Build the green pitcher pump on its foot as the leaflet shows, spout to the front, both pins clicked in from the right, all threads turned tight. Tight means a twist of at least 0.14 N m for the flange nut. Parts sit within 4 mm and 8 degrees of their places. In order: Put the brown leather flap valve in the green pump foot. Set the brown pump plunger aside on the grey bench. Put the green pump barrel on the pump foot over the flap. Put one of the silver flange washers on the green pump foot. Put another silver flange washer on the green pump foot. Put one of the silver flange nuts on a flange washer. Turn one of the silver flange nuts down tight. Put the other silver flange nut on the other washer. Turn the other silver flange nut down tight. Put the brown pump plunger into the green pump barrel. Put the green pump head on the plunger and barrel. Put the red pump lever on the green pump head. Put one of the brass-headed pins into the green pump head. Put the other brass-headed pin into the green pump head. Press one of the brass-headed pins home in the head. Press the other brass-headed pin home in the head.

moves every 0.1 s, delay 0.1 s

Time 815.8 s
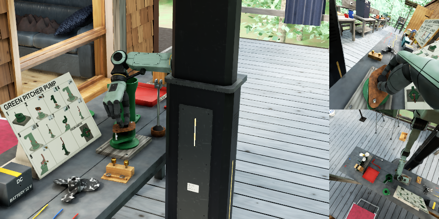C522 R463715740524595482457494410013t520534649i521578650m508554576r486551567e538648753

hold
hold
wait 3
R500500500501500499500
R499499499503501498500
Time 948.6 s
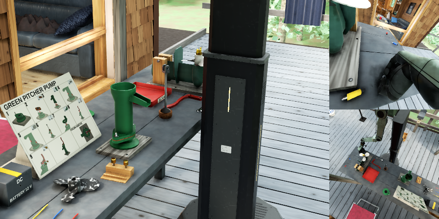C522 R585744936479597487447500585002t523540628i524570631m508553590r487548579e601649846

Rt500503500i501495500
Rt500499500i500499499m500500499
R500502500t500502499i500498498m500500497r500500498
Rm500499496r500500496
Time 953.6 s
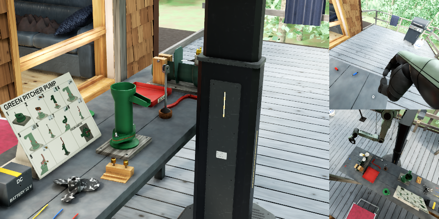C522 R588674951464593509546509588000t522540629i524567632m508553581r487549572e593648838

B460500498
B457500499
B453500498
B451500498
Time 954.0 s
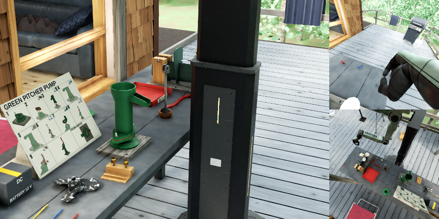C522 R580674932464593510547509588000t522540629i524567632m508553581r487549572e584648816

B448500498
B446500498
B443500498
B441500498
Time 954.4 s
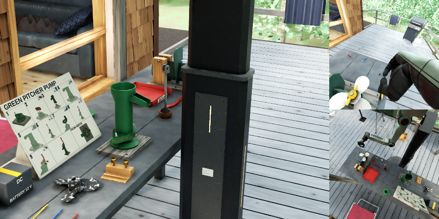C522 R572673913464593510547509588000t522540629i524567632m508553581r487549572e577648800

B440500498
B438500498
B437500497
B436500497
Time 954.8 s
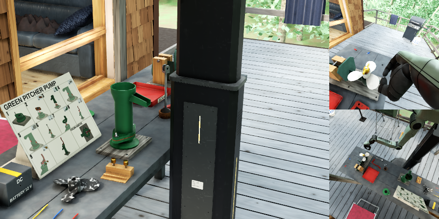C522 R561674887465593510548509588000t522540629i524567632m508553581r487549572e566648775

B435500498
B434500498
B434500497
B434500497
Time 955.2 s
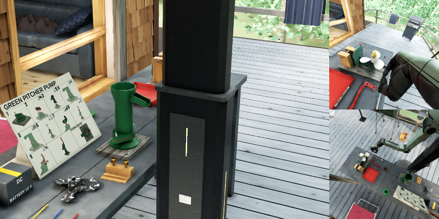C522 R550673861465593510548509587000t522540629i524567632m508553581r487549572e554648749

B435500497
B436500498
B436500498
B437500498
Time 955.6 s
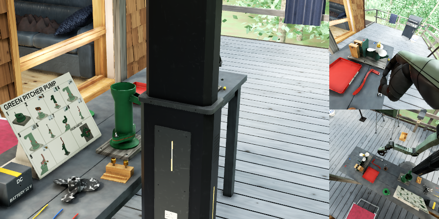C522 R539673834465593511549509587000t522540629i524567632m508553581r487549572e541648722

B438501497
B440501497
B441500500
B443500501
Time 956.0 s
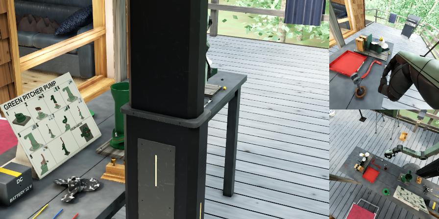C522 R528673809465593511550508586000t522540629i524567632m508553581r487549572e530648697

B446500498
B448500498
B451500498
B454500498
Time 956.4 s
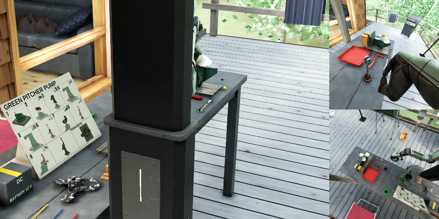C522 R518673788465593511550508586000t522540629i524567632m508553581r487549572e519648675

B457500498
B460500499
B464500499
B467500499
